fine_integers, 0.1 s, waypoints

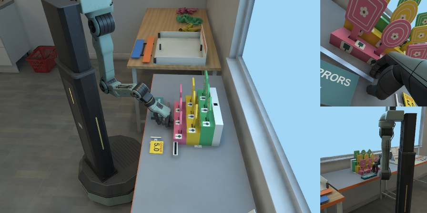R 180 -378 19, 0 -1 -100, 57 -82 0, 31, tips 19 32 149, 30 83 150, 8 82 150, -13 48 79. Base. Camera -528 -1167 994, 51 59 -63, 75 -66 -1
18044,-37814,1891,29942,9352,-69,3130,1896,3210,14851,3047,8295,15009,798,8204,14987,-1329,4824,7936,0,0,0

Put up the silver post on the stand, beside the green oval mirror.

19223,-37523,1683,30024,9162,-91,2302,1996,4110,14751,3047,7895,14909,798,7804,14887,-1329,4824,7836,-28,0,-1
